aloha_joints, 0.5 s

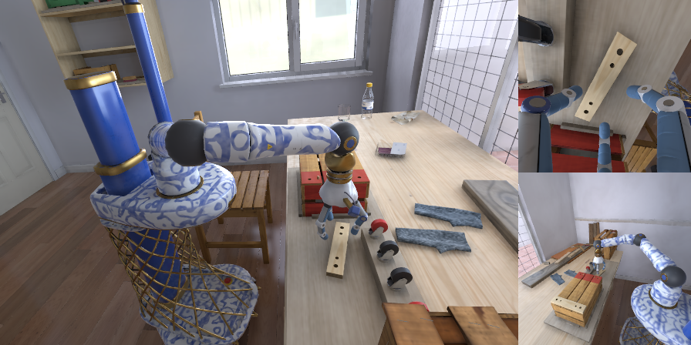R joints 48 73 79 88 -72 80 -140, 580 -54 846, -1 0 -100, -100 5 1, 73, tips 0 -45 147, 39 22 147, -39 22 147. Torso joints 493. Base. Camera 620 -635 1333, -34 81 -48, 94 33 -10
[0.833, 1.277, 1.371, 1.529, -1.262, 1.403, -2.448, 0.52, 0.000, -0.045, 0.147, 0.039, 0.022, 0.147, -0.039, 0.022, 0.147, 0.493, 0.000, 0.000, 0.000]

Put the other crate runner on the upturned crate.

[0.836, 1.319, 1.327, 1.550, -1.308, 1.343, -2.463, 0.52, 0.000, -0.045, 0.147, 0.039, 0.022, 0.147, -0.039, 0.022, 0.146, 0.494, 0.000, 0.000, 0.000]
